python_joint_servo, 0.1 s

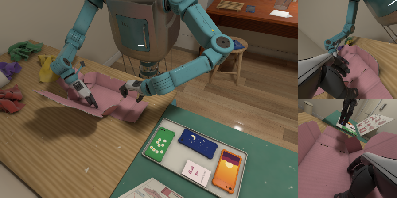R joints 56 13 -47 72 65 -71 -26, 537 -21 16, -15 6 -99, 42 91 -1, 47, tips 14 4 123, 15 89 124, 6 43 74. L joints 62 55 -60 91 120 -63 -70, 479 197 95, 1 -29 -96, -3 96 -29, 45, tips 15 -19 124, 21 -79 126, 4 -79 125. Torso joints 271. Base. Camera 879 546 664, -56 -36 -75, -48 87 -6
right.servo_j([0.983, 0.236, -0.825, 1.262, 1.141, -1.231, -0.459])
right.gripper.move(0.047)
right.move_thumb(0.014, 0.004, 0.123)
right.move_index(0.015, 0.089, 0.124)
right.move_middle(0.006, 0.043, 0.074)
left.servo_j([1.084, 0.966, -1.050, 1.596, 2.089, -1.099, -1.225])
left.gripper.move(0.045)
left.move_thumb(0.015, -0.019, 0.124)
left.move_index(0.021, -0.079, 0.126)
left.move_middle(0.004, -0.079, 0.125)
torso.move(0.271)
base.move(0.000, 0.000, 0.000)

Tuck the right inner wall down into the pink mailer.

right.servo_j([0.955, 0.232, -0.825, 1.232, 1.148, -1.199, -0.496])
right.gripper.move(0.032)
right.move_thumb(0.015, 0.017, 0.123)
right.move_index(0.015, 0.082, 0.125)
right.move_middle(0.006, 0.043, 0.075)
left.servo_j([1.164, 0.917, -1.091, 1.610, 1.990, -1.114, -1.100])
left.gripper.move(0.042)
left.move_thumb(0.015, -0.022, 0.124)
left.move_index(0.021, -0.076, 0.126)
left.move_middle(0.004, -0.077, 0.125)
torso.move(0.270)
